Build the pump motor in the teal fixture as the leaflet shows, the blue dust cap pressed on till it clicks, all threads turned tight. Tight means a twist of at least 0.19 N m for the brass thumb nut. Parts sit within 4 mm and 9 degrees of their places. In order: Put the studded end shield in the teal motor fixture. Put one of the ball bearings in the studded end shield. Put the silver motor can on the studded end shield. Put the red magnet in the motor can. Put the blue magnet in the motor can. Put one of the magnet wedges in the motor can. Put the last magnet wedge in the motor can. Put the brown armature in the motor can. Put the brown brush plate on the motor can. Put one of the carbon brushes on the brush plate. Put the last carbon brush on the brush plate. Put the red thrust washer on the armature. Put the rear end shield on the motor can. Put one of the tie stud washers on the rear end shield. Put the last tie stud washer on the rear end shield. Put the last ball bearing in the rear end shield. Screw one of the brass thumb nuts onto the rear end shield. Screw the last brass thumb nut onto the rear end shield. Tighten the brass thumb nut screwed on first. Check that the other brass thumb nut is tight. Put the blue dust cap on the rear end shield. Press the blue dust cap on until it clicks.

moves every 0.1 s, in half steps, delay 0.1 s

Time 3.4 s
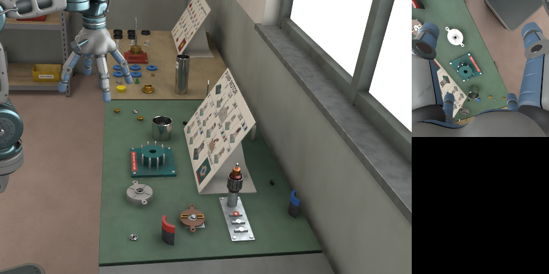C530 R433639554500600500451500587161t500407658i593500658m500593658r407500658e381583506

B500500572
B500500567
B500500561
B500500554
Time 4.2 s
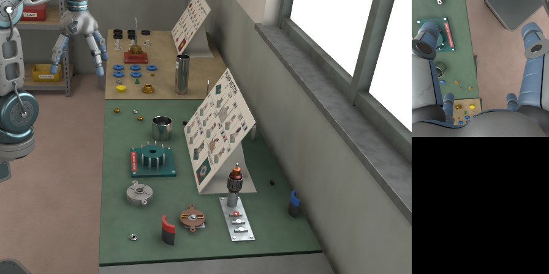C530 R414639588500600500424500564161t500407658i593500658m500593658r407500658e383583525

B500500513
R501500498 B501500503
B508500495
B519500488
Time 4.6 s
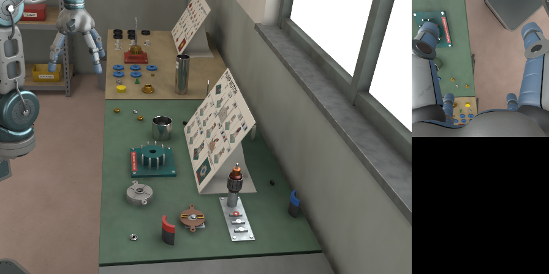C530 R412639590500600500421500562161t500407658i593500658m500593658r407500658e382583528

B530499481
B540499475
R503502500 B549499472
B556498469
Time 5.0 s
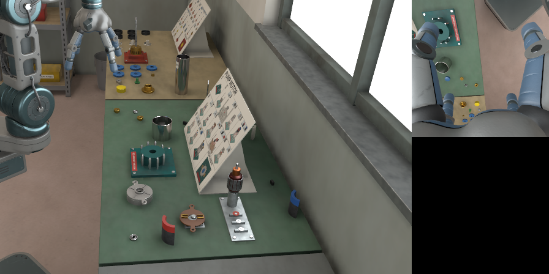C530 R426639597500600500425500567161t500407658i593500658m500593658r407500658e391583535

B560498464
R501500498 B563498464
B563498465
B561498465
